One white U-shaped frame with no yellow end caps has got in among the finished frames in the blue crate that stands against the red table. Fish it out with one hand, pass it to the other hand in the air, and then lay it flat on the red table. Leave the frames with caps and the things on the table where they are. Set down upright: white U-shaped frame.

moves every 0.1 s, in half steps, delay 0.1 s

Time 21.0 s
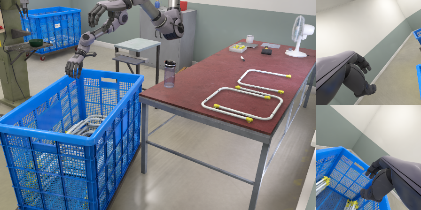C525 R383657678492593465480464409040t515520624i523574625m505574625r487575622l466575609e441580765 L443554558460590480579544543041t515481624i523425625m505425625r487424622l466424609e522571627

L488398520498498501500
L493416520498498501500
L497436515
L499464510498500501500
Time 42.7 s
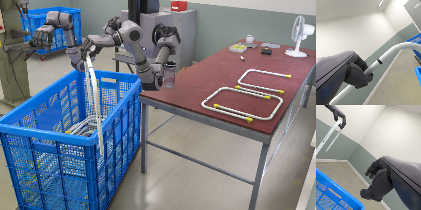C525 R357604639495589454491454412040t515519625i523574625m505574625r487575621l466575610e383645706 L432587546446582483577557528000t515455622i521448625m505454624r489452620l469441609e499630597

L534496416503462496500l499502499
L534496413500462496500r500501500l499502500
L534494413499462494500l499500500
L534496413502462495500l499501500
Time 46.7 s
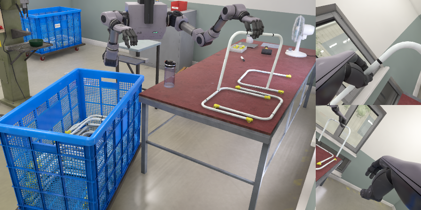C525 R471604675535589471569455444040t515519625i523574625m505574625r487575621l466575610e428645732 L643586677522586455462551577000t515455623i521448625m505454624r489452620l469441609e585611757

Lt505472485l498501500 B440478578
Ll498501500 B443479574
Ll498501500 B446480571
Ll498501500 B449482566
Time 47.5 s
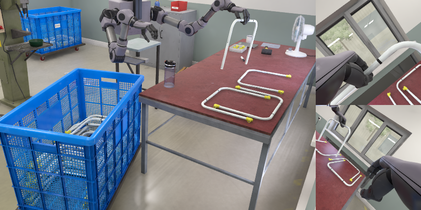C525 R497604717544589487585455475040t515519625i523574625m505574625r487575621l466575610e436645754 L655586785538586467435550556000t515455623i521448625m505454624r489452620l469441609e571611839

Ll498501500 B472491536
Ll498501500 B478493528
Ll497501500 B483495521
Ll497502500 B490497513
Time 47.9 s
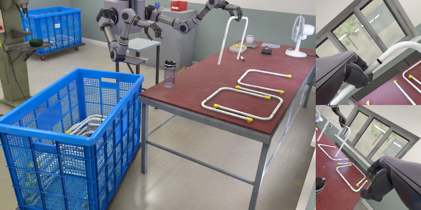C525 R501604729545589492587454483040t515519625i523574625m505574625r487575621l466575610e437645760 L652586812541586471429550550000t515455623i521448625m505454624r489452620l469441609e561611859

Ll497502500 B495498507
Ll497502500
Ll497502499
Ll497502499
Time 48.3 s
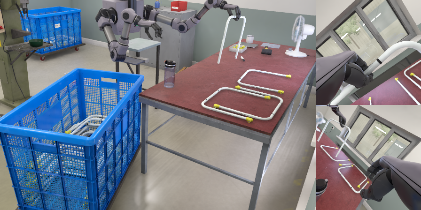C525 R502604730545589492588454485040t515519625i523574625m505574625r487575621l466575610e437645761 L651586817541586471428550548000t515455623i521448625m505454624r489452620l469441609e558611863

Ll497501500
Ll497500500
Ll497500500
Ll497501500
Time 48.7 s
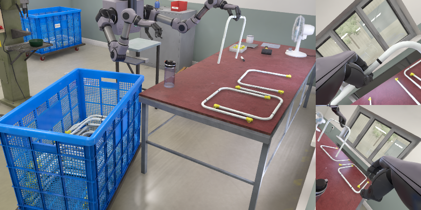C525 R502604730545589492588454485040t515519625i523574625m505574625r487575621l466575610e437645761 L651586817541586471428550548000t515455623i521448625m505454624r489452620l469441608e559611863

Lt504472485l497501500
Li498525486l499499501
Ll499500500
L499504498r500502499
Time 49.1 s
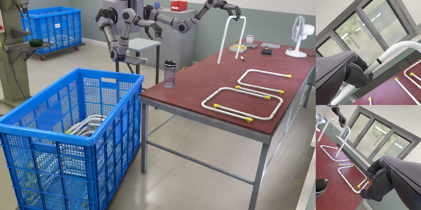C525 R502604730545589492588454485040t515519625i523574625m505574625r487575621l466575610e437645761 L651586817541586471428550548000t515455623i521448625m505454624r489452620l469440609e558611863

L499516494l500501500
L497534486
L495560478500498500500
L491582471l499501500
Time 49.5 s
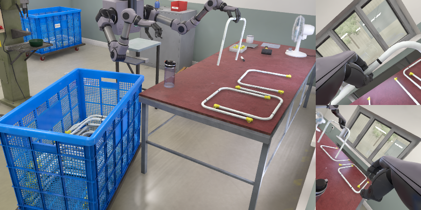C525 R502604730545589492588454485040t515519625i523574625m505574625r487575621l466575610e437645761 L650591815542586471428551548000t515455623i521448625m505454624r489452620l469440609e558614863

L489592467502498499500
L485588469502498499500l500501500
L479574475l499501500
L469556485501498502500
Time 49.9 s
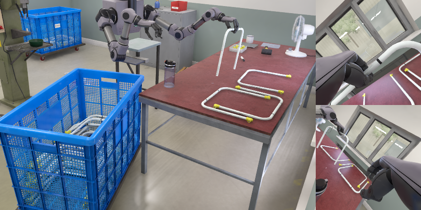C525 R502604730545589492588454485040t515519625i523574625m505574625r487575621l466575610e437645761 L648609808542586473428550547000t515455623i521448625m505454624r489452620l469440609e552626862

L453540498l500502500
L439530506504500503500l500502500
L431526515l500502500
L424528519503502505500l500502499
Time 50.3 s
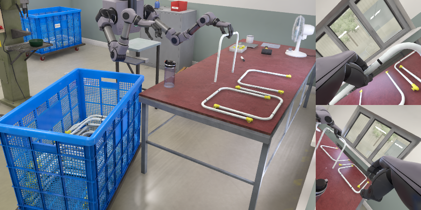C525 R502604730545589492588454485040t515519625i523574625m505574625r487575621l466575610e437645761 L637618808542587474427549547000t515455623i521448625m505454624r489453620l469441609e546637863

L419532523504500507500r500501500l500503499
L413536529504500507500l500502499
L412540535504500507500l499501500
L415542540r500502499l498500500
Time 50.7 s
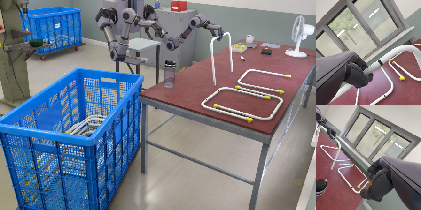C525 R502604730545589492588454485040t515519625i523574625m505574625r487575621l466575610e437645761 L620625813539589475426546548000t515455623i521449625m505454624r489453620l470442608e538649867

L419544544504500507500l498500500
L421550548504502507500t504472485
L426552547506502506500
L428558548506500506500
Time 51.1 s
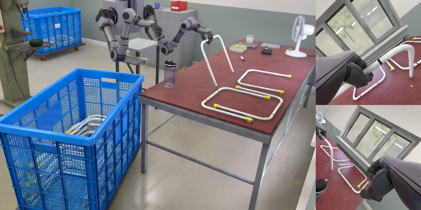C525 R502604730545589492588454485040t515519625i523574625m505574625r487575621l466575610e437645761 L603634822536590477424543549000t515455622i521449625m505454624r489455619l470442608e527661876

L432564546504500507500
L434568543504500507500
L440572540504500507500t506467480i498521490
L443580538504500507500
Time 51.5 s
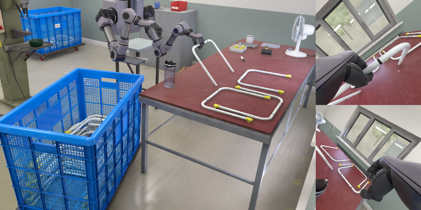C525 R502604730545589492588454485040t515519625i523574625m505574625r487575621l466575610e437645761 L588648832533592479423539550000t515454622i521449625m505454624r489455619l470442608e513671887

L448582535504502507500i498521489
L452588533506502506500i498523488m500510494
L458588527505500504500
L463594525503500505500t506468480
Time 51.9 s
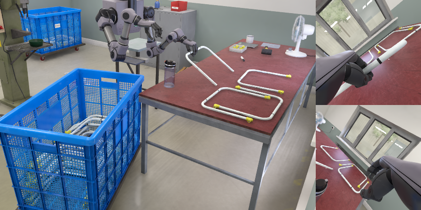C525 R502604730545589492588454485040t515519625i523574625m505574625r487575621l466575610e437645761 L577665839529594482421534551000t515453622i521448625m505453624r489455619l470442608e496676899

L468596520503500505500
L476590518503500505500
L482578512503500505500
L489564508
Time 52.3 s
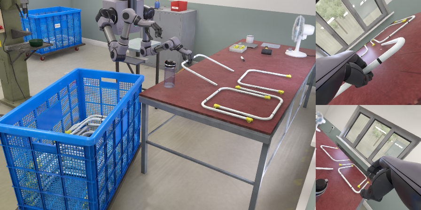C525 R502604730545589492588454485040t515519625i523574625m505574625r487575621l466575610e437645761 L571685843526595484420530552000t515453622i521448625m505453624r489455619l470442608e481676909

L492552507501500502500
L494540506501500502500
L495534503501500502500
L498524501501500502500
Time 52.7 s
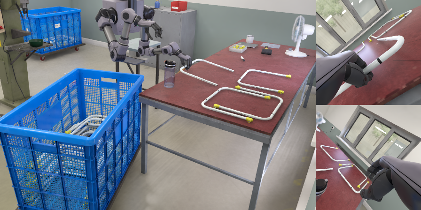C525 R502604730545589492588454485040t515519625i523574625m505574625r487575621l466575610e437645761 L569695845524596485420528552000t515453622i521448625m505453624r489455619l470442608e476676912

L500514500
hold
L500498500
hold
Lt503480490i499514494m500506497
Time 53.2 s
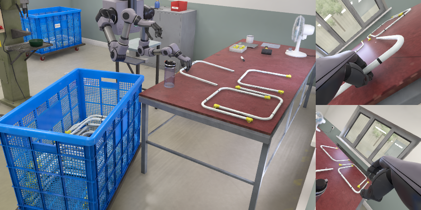C525 R502604730545589492588454485040t515519625i523574625m505574625r487575621l466575610e437645761 L569698845523596485419528552000t515453622i521448625m505453624r489455619l470442608e475676912

Lt501496498i500502499m500501499
Lt500501500i500499500m500499500r500499500
Ll500499500
Lt499500500m500499500r500498500l500498500
Lt499500500i500500499m500499500r500498500
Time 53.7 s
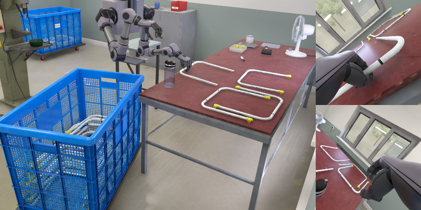C525 R502604730545589492588454485040t515519625i523574625m505574625r487575621l466575610e437645761 L569698845523596485419528552000t515455623i521445626m505452624r489454619l470442608e475676912

Lt499503500i500497499m500496500r500496500l499496500
Lt499511501i501493499m500491501r499492501l498492501
Lt499519501i501491500m500486502r499486501l498490501
Lt499519501i501490500m500484501r498480502l498489501
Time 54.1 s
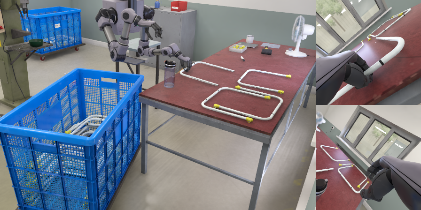C525 R502604730545589492588454485040t515519625i523574625m505574625r487575621l466575610e437645761 L569698845523596485419528552000t515459623i521442625m505448624r489449620l469437609e475676912

L500500500t500515500r499484501l498492500
Lt500512500r499492501l499496500
Lt500510501r500499500l500500499
Lr500502500l500502500
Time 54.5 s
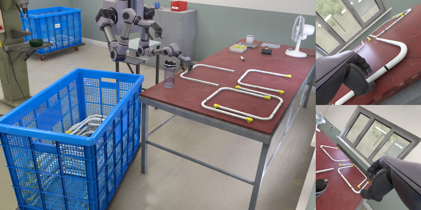C525 R502604730545589492588454485040t515519625i523574625m505574625r487575621l466575610e437645761 L569697844524596485420528552028t515476623i522433625m505433625r487430622l466426610e475676912

L498500501t500512501i500495500m500495500r500497500l499497500
L496488502t500512501
L496468502t500511501l500498500
L498446501499500498500t500500501l500501500
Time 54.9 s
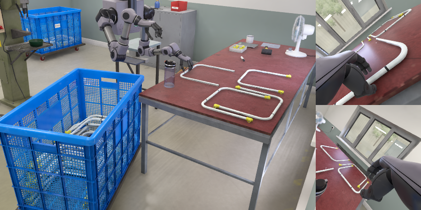C525 R502604730545589492588454485040t515519625i523574625m505574625r487575621l466575610e437645761 L569696844523596485419528552042t515485624i523429625m505429625r487428622l466424609e476676912

L504430498498500496500t500493500l500502500
L505418497496500493500t500491500l500502500
L509412495492500490500
L511412494491500487500
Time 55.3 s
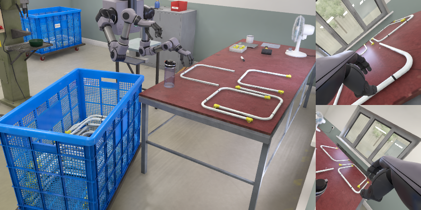C525 R502604730545589492588454485040t515519625i523574625m505574625r487575621l466575610e437645761 L569683844526595484420531552040t515483625i523427625m505428625r487427622l466425609e478676910

L511418494491500487500t500498500
L508438493493500488500
L504464495496500493500
hold
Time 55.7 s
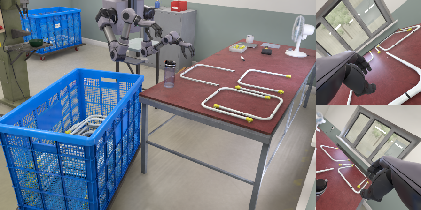C525 R502604730545589492588454485040t515519625i523574625m505574625r487575621l466575610e437645761 L572666843534591478423541550037t515480625i523427625m505428625r487427622l466426609e483677907

hold
hold
L500500500
hold
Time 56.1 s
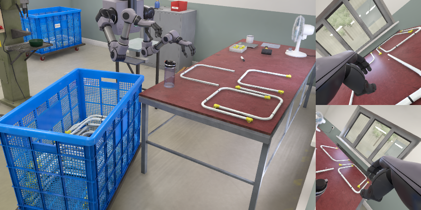C525 R502604730545589492588454485040t515519625i523574625m505574625r487575621l466575610e437645761 L572664843535591477424542549037t515479625i523427625m505428625r487427622l466426609e484677906

hold
hold
hold
hold
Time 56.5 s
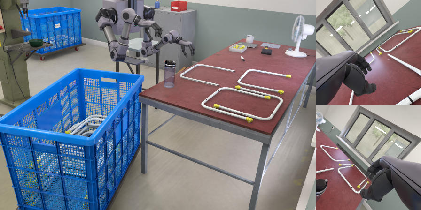C525 R502604730545589492588454485040t515519625i523574625m505574625r487575621l466575610e437645761 L572664843535591477424542549037t515479625i523427625m505428625r487427622l466426609e484677906

hold
hold
hold
hold
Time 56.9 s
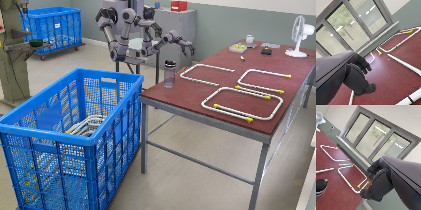C525 R502604730545589492588454485040t515519625i523574625m505574625r487575621l466575610e437645761 L572664843535591477424542549037t515479625i523427625m505428625r487427622l466426609e484677906

done
